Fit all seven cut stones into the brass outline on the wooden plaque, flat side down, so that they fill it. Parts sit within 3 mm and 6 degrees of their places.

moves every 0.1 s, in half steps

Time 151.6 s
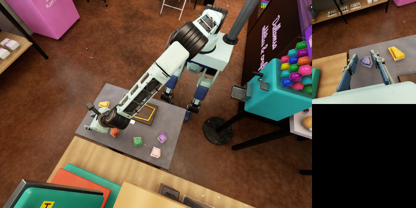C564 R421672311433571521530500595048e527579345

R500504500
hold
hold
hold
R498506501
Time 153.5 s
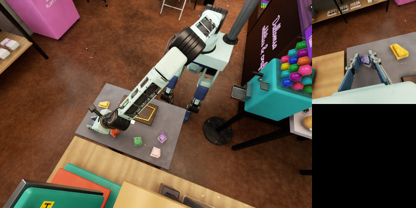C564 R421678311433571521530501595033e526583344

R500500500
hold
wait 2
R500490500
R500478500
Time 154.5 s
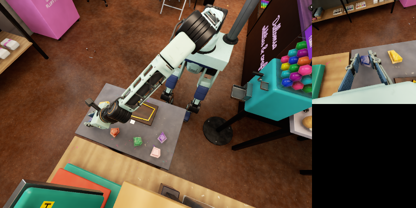C564 R423666311431571512518501598033e530572346

R529486515500450500500
R535496514501440498500
R537500515502436499500
R538502513501434498500
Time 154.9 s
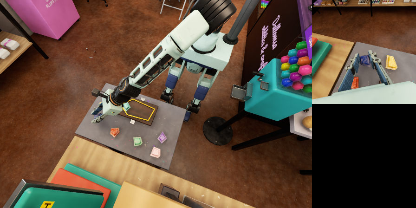C564 R430665315432571481473500596033e539558351

R538502513501434498500e512482508
R537500515501434498500e491486516
R536500512499436498500e470488525
R536500512499434498500e454492530
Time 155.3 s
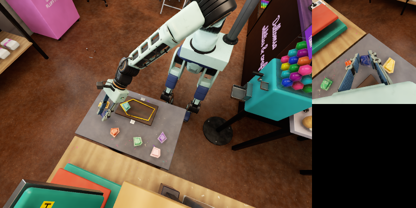C564 R439665318450572451430500572033e539555353

R534500512498434499500e445498532
R532500513500434500500e439506530
R532500511500434500500e438516526
R533500509499432498500e439524524
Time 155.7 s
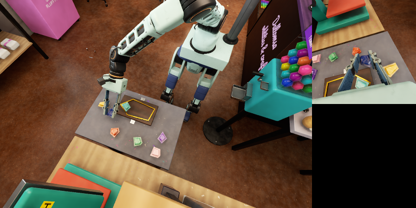C564 R446665321479572434404499529033e527556359

R530500511499432498500e440532520
R532500511500432500500
R532500511498434499500
R532500511498434499500
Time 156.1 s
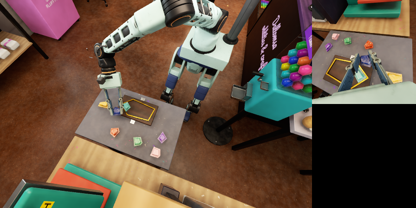C564 R454665324515572432402500479033e516563363

R530500511498434499500
R533500509500434500500
R533500509500434500500
R533500509498436499500
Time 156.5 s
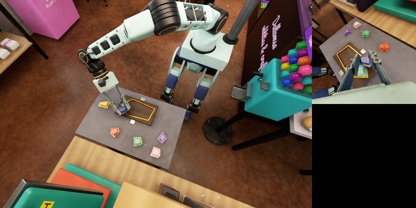C564 R461665326546572448425500434033e508572365

R535502510498434499500
R535502510498436499500
R531508507500442500500
R527516506500452500500e485534500
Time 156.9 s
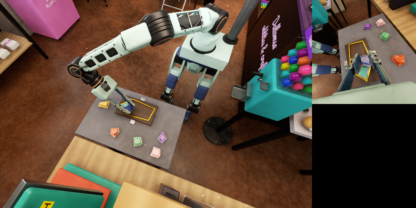C564 R469667328564572474462500407033e504582364

R520522504498468499500e485522508
R508522502498484499500e488518507
R502516501e493510504
R501510498
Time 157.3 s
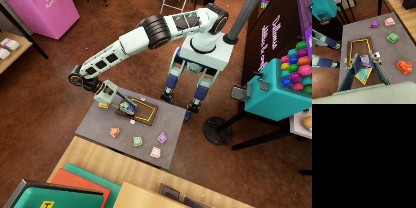C564 R470671329567571481473500404033e501586365

R500504500
hold
hold
hold
R504506501500496500500
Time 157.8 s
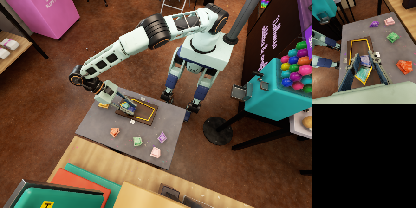C564 R470671329567571481473500404033e501586365

R506512502501494502500
R504514501
R500514500500498500500
R496510501
